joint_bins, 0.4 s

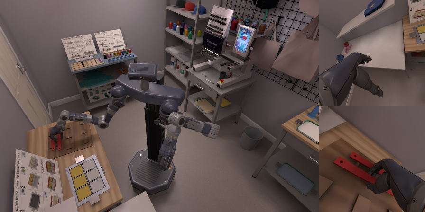R joints 63 39 -12 76 14 -77 -9, 425 -632 24, 0 0 -100, 76 -65 0, 20, tips 15 29 124, 24 64 125, 6 65 125, -10 41 64, -21 39 58. L joints 80 99 -45 106 94 -98 30, 408 323 343, 0 0 -100, -100 0 0, 96, tips 15 12 123, 21 -106 124, 4 -106 125, -12 -107 122, -28 -104 102. Torso joints 567. Base. Camera 922 538 1203, -68 -33 -65, -43 90 0

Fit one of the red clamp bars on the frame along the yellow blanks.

127 131 128 131 128 122 130 14 128 130 127 128 127 128 128 127 128 128 128 125 128 128 126 128 128 128 128 128 128 128 255 128 128 128 128 128 128 128 128 128 128 128 128 128 128 128 128 128 128 128
